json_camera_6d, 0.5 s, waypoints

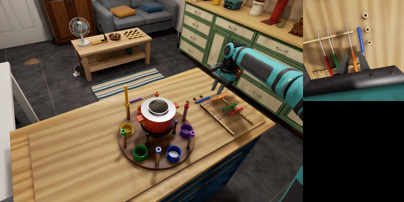R 350 -57 996, -21 78 59, -51 -60 62, 29. Camera 726, 3 -73 -68
{"arm": {"position": [0.350, -0.057, 0.996], "rotation": [-0.835, 0.171, -0.522, -0.510, -0.597, 0.620], "gripper": 0.029}}

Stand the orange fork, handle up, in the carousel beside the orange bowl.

{"arm": {"position": [0.376, -0.053, 1.008], "rotation": [-0.856, 0.209, -0.474, -0.494, -0.604, 0.626], "gripper": 0.029}}
